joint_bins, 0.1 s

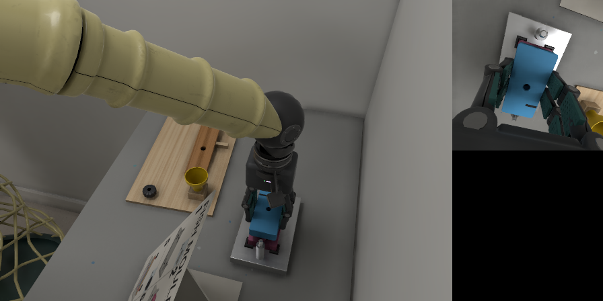R joints 125 18 22 83 143 52 134, 869 -231 79, 0 0 -100, -94 34 0, 52. Torso joints 614. Camera 772 -684 711, 3 70 -71, 100 -7 -2

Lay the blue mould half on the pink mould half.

127 128 128 128 128 127 128 95 128
